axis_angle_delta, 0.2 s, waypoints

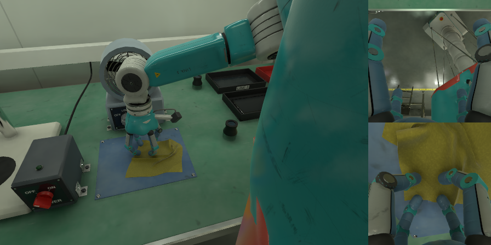R 407 -362 14, 1 1 -100, 28 96 1, 34, tips 0 -24 122, 24 0 122, 0 23 123, -23 0 122. L 352 -33 532, 0 0 -100, 0 -100 0, 126, tips 0 73 123, 73 0 123, 0 -73 123, -73 0 123. Camera 118 -74 408, 39 -68 -61, -87 -50 0

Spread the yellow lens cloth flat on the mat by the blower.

right position: 1.5 0.4 -0.5; rotation: 0.00 0.01 1.00 2.5; gripper: 3.7; thumb: 0.0 -0.2 0.2; index: 0.2 0.0 0.2; middle: 0.0 0.1 0.0; ring: -0.3 0.0 0.2
left position: 0.1 -0.1 0.0
